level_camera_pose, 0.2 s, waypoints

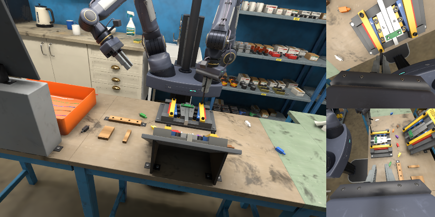R -121 272 766, 70 70 -9, -13 0 -99, 24. L 234 359 781, 3 100 3, -77 0 64, 6. Base. Camera 487, 5 52 85, 100 -10 0
R470568442570570491487500401024 L559590445503600503423500564006 B500500500

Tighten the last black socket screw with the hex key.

L558590445503600503422500562000
